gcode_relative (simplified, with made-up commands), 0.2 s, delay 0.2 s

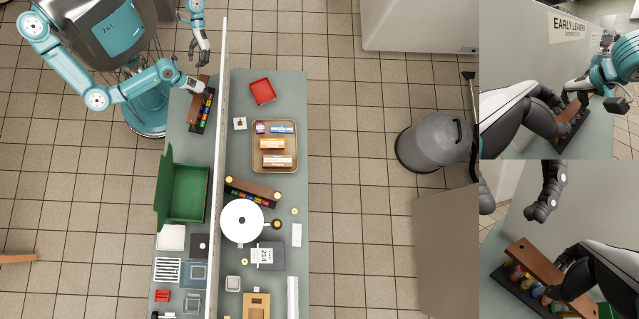R 469 71 142, 2 -1 -100, 86 51 1, 38, tips 15 20 125, 24 73 126, 6 73 125. L 383 143 229, 3 -64 -76, -100 -5 0, 26, tips 15 -26 124, 23 -68 125, 6 -68 125. Base. Camera 1047 -266 1504, -17 18 -97, 72 70 0

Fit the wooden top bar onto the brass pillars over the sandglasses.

T1 G91 G1 X-0.6 Y-0.8 Z-1.4 A-0.3 B-0.3 C0.0 S23.4
T2 G91 G1 X0.0 Y0.0 Z0.0 A0.0 B0.0 C0.0 S26.8
